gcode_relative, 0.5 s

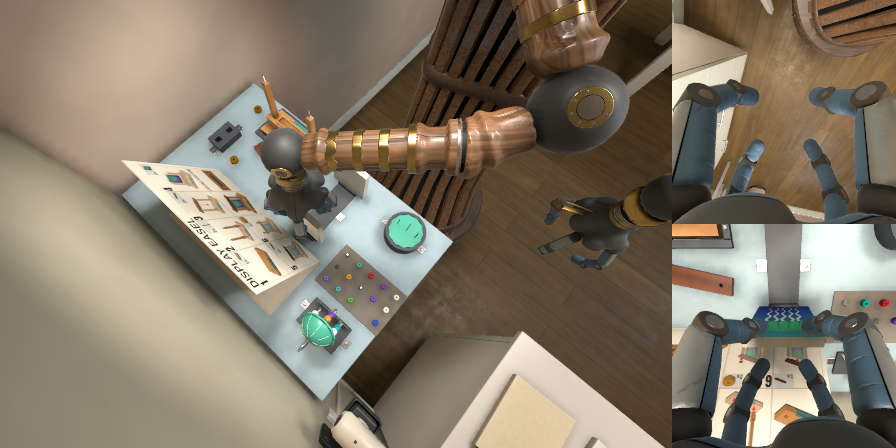R 515 -343 975, 0 0 -100, 92 39 0, 66, tips 0 -42 179, 43 0 179, 0 44 179, -42 0 179. L 346 308 934, 0 0 -100, -71 -71 0, 90, tips 0 55 179, 55 0 179, 0 -55 179, -54 0 179. Base. Camera 745 -161 1740, -28 -11 -95, -34 94 -1

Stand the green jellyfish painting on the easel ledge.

T1 G91 G1 X-0.4 Y-0.1 Z-29.7 A0.0 B0.0 C0.0 S56.0
T1 M100 (thumb) 0.0 2.0 -0.5
T1 M100 (index) -3.6 0.0 -0.5
T1 M100 (middle) 0.0 -3.6 -1.0
T1 M100 (ring) 2.8 0.0 -1.0
